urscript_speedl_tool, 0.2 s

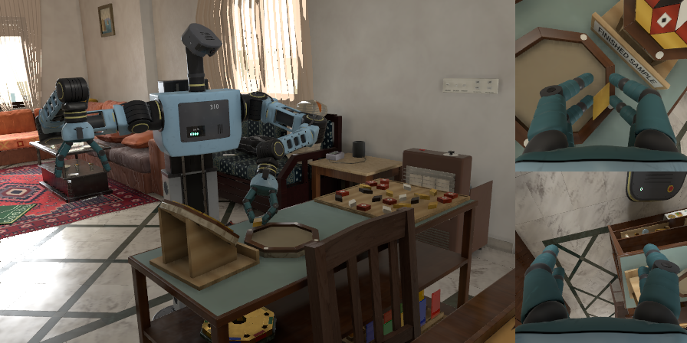R -508 281 1264, 0 100 0, 89 0 46, 112, tips 19 -66 131, 19 66 131, -19 66 131, -19 -66 131. L -13 448 1266, -20 79 -59, -98 -18 8, 20, tips 19 18 131, 19 -18 131, -19 -18 131, -19 19 131. Base. Camera 1342, -1 24 97, 100 4 0

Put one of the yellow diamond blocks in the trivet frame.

speedl(in_tool([0.000, 0.000, 0.000, 0.00, 0.00, 0.00]), a=5) # right
rq_move(0) # right
set_thumb([0.000, 0.000, 0.000]) # right
set_index([0.000, 0.000, 0.000]) # right
set_middle([0.000, 0.000, 0.000]) # right
set_ring([0.000, 0.000, 0.000]) # right
speedl(in_tool([0.000, -0.001, 0.004, 0.00, 0.00, 0.00]), a=5) # left
rq_move(210) # left
set_thumb([0.000, 0.000, 0.000]) # left
set_index([0.000, 0.000, 0.000]) # left
set_middle([0.000, 0.000, 0.000]) # left
set_ring([0.000, 0.000, 0.000]) # left
set_base([0.000, 0.000, 0.00])
